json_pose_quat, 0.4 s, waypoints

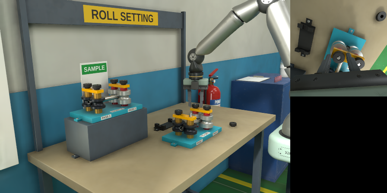R 97 -440 982, 0 0 -100, -43 90 0, 42. Base. Camera 1135 193 1272, -72 -66 -20, -67 74 -3
{"arm": {"position": [0.097, -0.440, 0.982], "rotation": [0.001, -0.219, 0.976, 0.001], "gripper": 0.042}, "base": [0.000, 0.000, 0.000]}

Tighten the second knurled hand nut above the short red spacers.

{"arm": {"position": [0.098, -0.440, 0.983], "rotation": [0.001, -0.220, 0.976, 0.000], "gripper": 0.000}}
